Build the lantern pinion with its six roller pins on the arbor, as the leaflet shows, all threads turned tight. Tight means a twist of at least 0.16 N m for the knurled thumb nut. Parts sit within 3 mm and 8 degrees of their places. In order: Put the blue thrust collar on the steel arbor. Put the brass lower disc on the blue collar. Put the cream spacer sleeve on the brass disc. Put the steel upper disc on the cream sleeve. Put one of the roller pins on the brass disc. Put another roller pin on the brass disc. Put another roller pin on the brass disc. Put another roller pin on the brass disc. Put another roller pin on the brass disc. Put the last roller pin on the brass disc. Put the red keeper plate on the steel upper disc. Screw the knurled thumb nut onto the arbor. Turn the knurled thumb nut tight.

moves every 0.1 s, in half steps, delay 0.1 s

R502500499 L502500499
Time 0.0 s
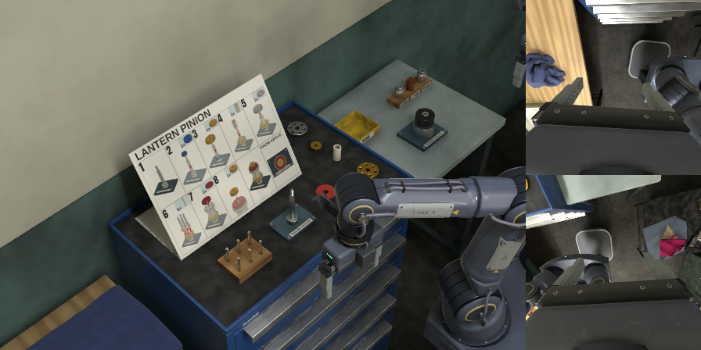C547 R657805618500600500580500560110e688764548 L533810471500600500580500561110e610765481

B501503501
B505511503
L499500498 B509523505
B514534508
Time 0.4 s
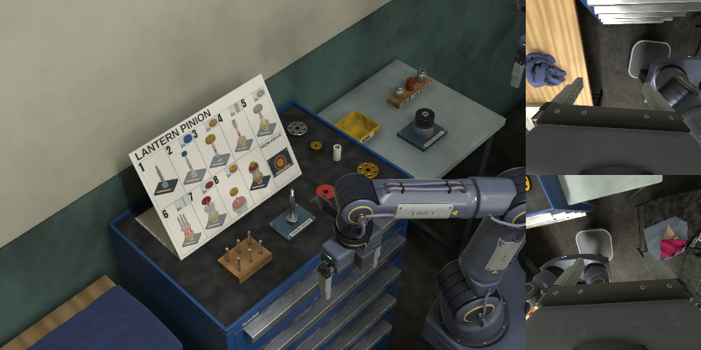C547 R654806617500600500579500561110e687764548 L532810469500600500579500561110e608765480

B518544511
R496498498 B521553513
B523558514
B525562515
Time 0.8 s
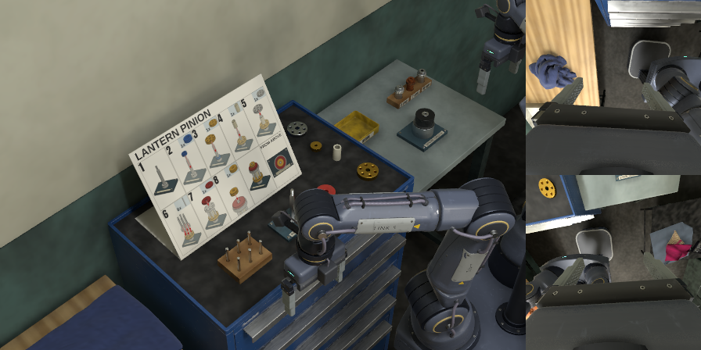C547 R630805611500600500577500563110e668764544 L512810460500600500577500563110e591765474

B526565516
B525564516
B523559515
B521553513
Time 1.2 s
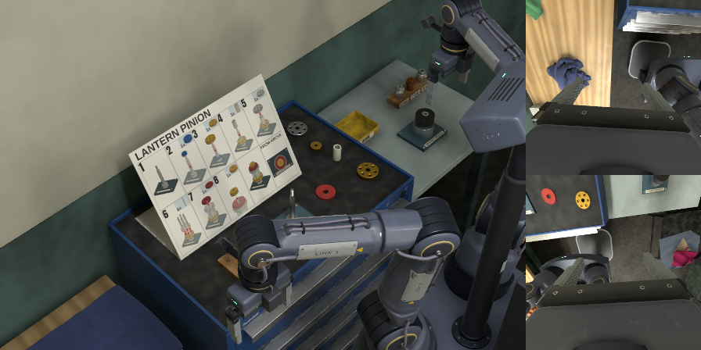C547 R598805602500600500574500567110e639764537 L487810446500600500574500567110e566765464

B519548511
B515538509
B511527507
B506514504
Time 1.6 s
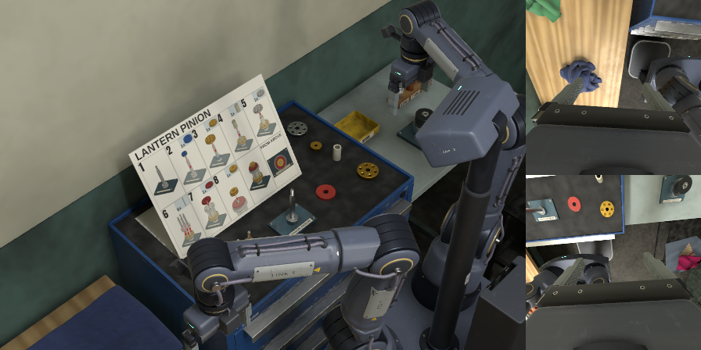C547 R576805595501600500572499569110e618764531 L470810435501600500572500569110e547765455

hold
hold
hold
hold
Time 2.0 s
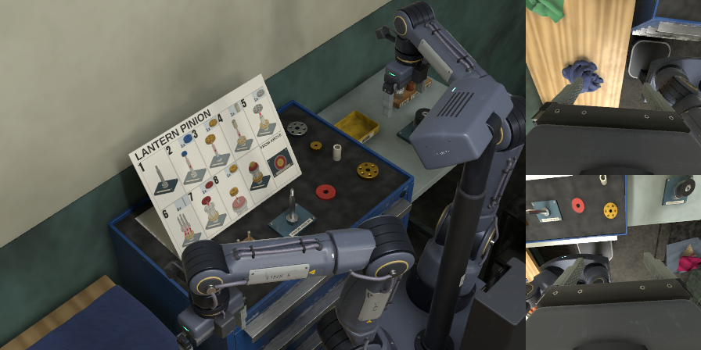C547 R575805595500600500572500569110e614764530 L470810435500600500572500569110e544765454

hold
hold
hold
hold
Re522502514
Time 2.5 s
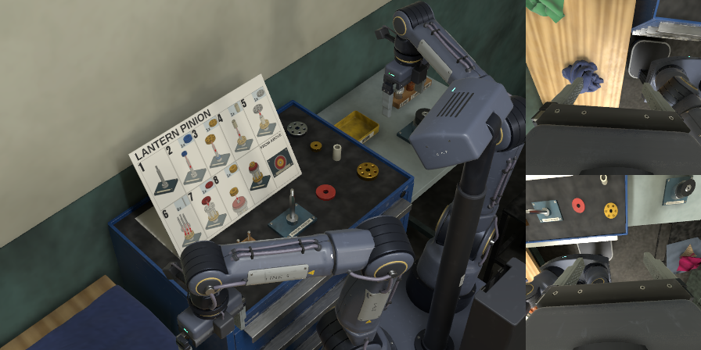C547 R574805595500600500572500569110e614764530 L469810434500600500572500569110e544765453

Re541504528
Re545506534
Re540508533
Re534508532
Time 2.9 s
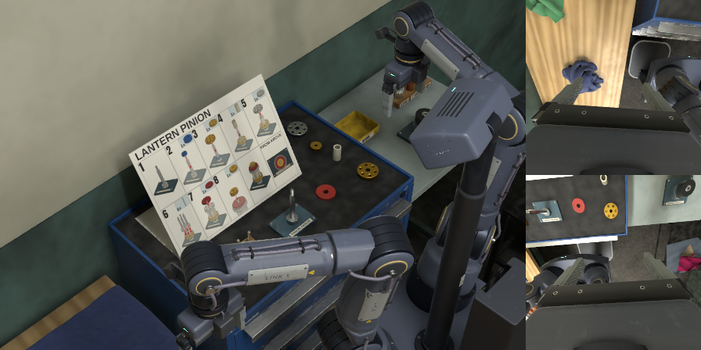C547 R575805595500600500572500569110e620765534 L469810435500600500572500569110e544765453

Re528508527
Re523508523
Re519508521
Re515506519
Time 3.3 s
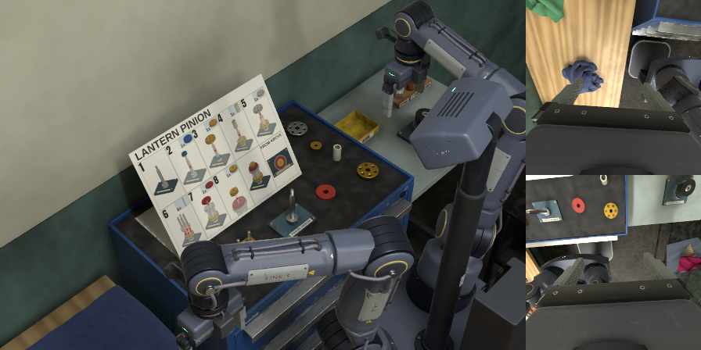C547 R575805595500600500572500569110e626766540 L469810435500600500572500569110e544765453

Re513504515
hold
Re509504513
hold
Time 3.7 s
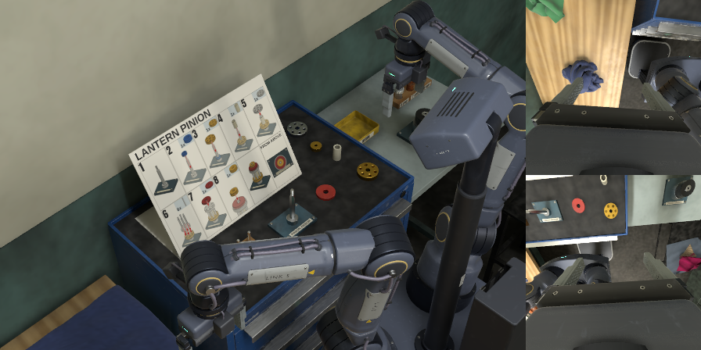C547 R575805595500600500572500569110e629767543 L469810435500600500572500569110e544765453

Re509506513
hold
Re508504512
hold
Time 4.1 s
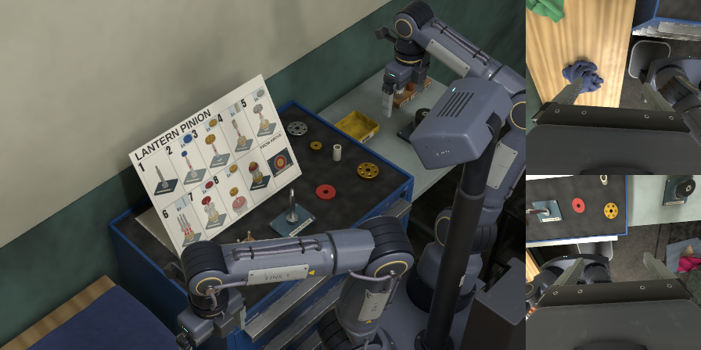C547 R575805595500600500572500569110e631768545 L469810435500600500572500569110e544765453

hold
Re506504508
R497502502500502500460 L502502503500500500460
R484508511499514498460 L504508519500502500460
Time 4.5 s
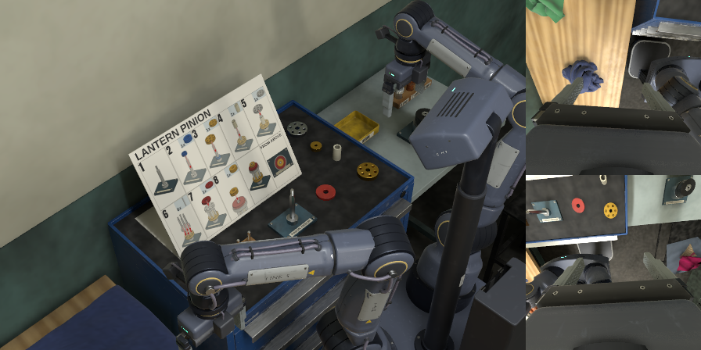C547 R575805595500600500572500569110e632769547 L469810435500600500572500569110e544765453

R471516522495528496460 L503518539500506500460
R462522529495536496500 L502530564500508500500
R458526531495538496460 L505538581500510500460
R458526531495538496460 L506542590500510500460
